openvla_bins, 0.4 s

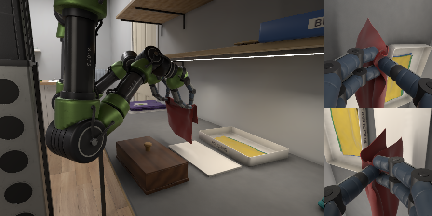R 103 -13 779, 41 83 38, -79 53 -29, 0, tips 0 -7 146, 12 3 146, -12 4 148. L 15 -49 953, 41 83 39, 80 -53 29, 0, tips 0 9 145, 12 -8 147, -12 -3 146. Base. Camera 1147, 1 -98 -20

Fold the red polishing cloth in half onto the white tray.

127 128 129 127 128 128 1 128 128 128 128 128 128 128 128 128 127 128 129 127 128 128 0 128 128 128 128 128 128 128 128 128 126 216 129
